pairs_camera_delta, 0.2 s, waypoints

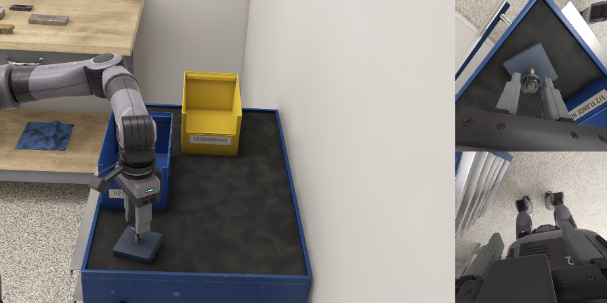R -528 -16 1059, -7 83 56, -68 36 -63, 94. L -180 139 1177, -7 83 55, -57 -48 66, 33. Camera 858, 7 -83 -55

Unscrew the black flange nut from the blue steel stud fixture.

R: position x=+0 y=+0 z=+0 | L: position x=+0 y=+0 z=+0 rotation rx=-2.6 ry=+24.6 rz=+16.2
